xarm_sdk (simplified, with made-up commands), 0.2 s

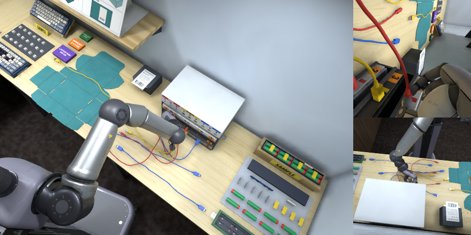R 569 -278 126, 68 -18 -71, 25 97 -1, 1, tips 16 30 91, 15 48 92, 6 38 53, -8 36 47. Base. Camera 81 -431 1130, 44 12 -89, 36 -93 5
arm.set_servo_cartesian([569.4, -278.1, 125.7, -179.5, 44.6, 166.0])
arm.set_gripper_position(8)
arm.move_thumb(16.2, 29.9, 90.9)
arm.move_index(15.3, 48.4, 92.2)
arm.move_middle(5.7, 38.1, 52.8)
arm.move_ring(-8.2, 35.8, 46.8)
base.move(0.0, 0.0, 0.0)

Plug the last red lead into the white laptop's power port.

arm.set_servo_cartesian([574.1, -280.1, 125.2, -179.6, 44.6, 166.8])
arm.set_gripper_position(5)
arm.move_thumb(19.1, 55.5, 69.3)
arm.move_index(21.6, 24.3, 71.3)
arm.move_middle(5.7, 37.6, 53.1)
arm.move_ring(-8.1, 35.8, 46.7)
base.move(0.1, 0.0, 0.0)
